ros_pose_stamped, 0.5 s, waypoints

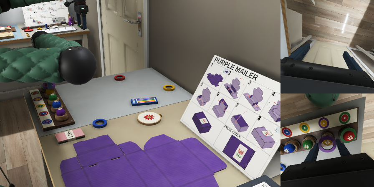R 498 -47 80, 0 0 -100, 0 100 0, 57. L 810 416 233, 0 0 -100, 0 100 0, 110. Base. Camera 321 -1417 647, 39 81 -43, 90 -44 -1
right_pose: {position: {x: 0.4983, y: -0.0473, z: 0.0802}, orientation: {x: 0.002, y: -1.000, z: 0.000, w: 0.001}}
right_gripper: {position: 0.0567}
left_pose: {position: {x: 0.8100, y: 0.4161, z: 0.2325}, orientation: {x: 0.000, y: -1.000, z: 0.000, w: 0.001}}
left_gripper: {position: 0.1100}
base: {forward: 0.0000, left: 0.0000, turn_left: 0.000}

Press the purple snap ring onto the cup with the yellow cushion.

right_pose: {position: {x: 0.4972, y: -0.0471, z: 0.0622}, orientation: {x: 0.002, y: -1.000, z: 0.000, w: 0.001}}
right_gripper: {position: 0.0468}
left_pose: {position: {x: 0.8103, y: 0.4160, z: 0.2322}, orientation: {x: 0.000, y: -1.000, z: 0.000, w: 0.000}}
